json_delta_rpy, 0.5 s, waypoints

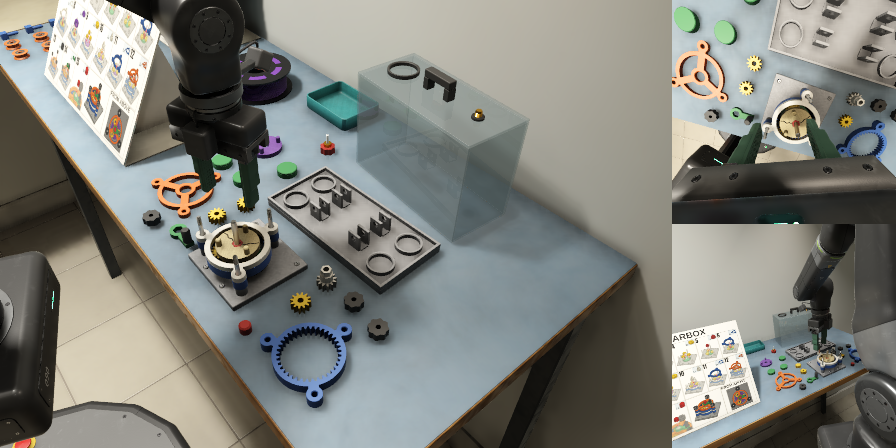R 440 32 116, 0 1 -100, 70 -71 -1, 57. Base. Camera 407 -542 567, 22 70 -68, 95 -31 -1

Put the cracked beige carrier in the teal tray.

{"arm": {"position": {"x": -12.2, "y": -40.8, "z": -8.2}, "rotation": {"roll": -0.1, "pitch": -0.1, "yaw": 6.1}}, "base": {"forward": -0.2, "left": 0.0, "turn_left": 0.0}}
